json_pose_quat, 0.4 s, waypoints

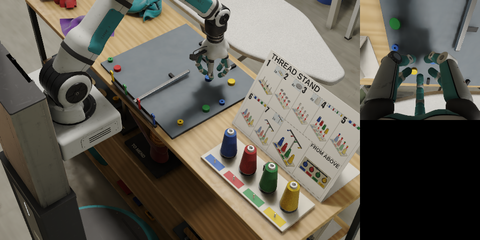R 618 8 942, 0 0 -100, 79 62 -1, 40, tips 0 -28 147, 27 -9 147, 16 23 146, -16 22 146, -27 -9 147. Base. Camera -344 -1069 2259, 41 54 -74, 80 -60 0
{"arm": {"position": [0.618, 0.008, 0.942], "rotation": [0.002, -0.437, -0.899, 0.002], "gripper": 0.040, "thumb": [0.000, -0.028, 0.147], "index": [0.027, -0.009, 0.147], "middle": [0.016, 0.023, 0.146], "ring": [-0.016, 0.022, 0.146], "little": [-0.027, -0.009, 0.147]}, "base": [0.000, 0.000, 0.000]}

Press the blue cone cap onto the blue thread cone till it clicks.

{"arm": {"position": [0.639, 0.058, 0.907], "rotation": [0.002, -0.437, -0.900, -0.001], "index": [0.026, -0.009, 0.147], "middle": [0.017, 0.023, 0.146]}}
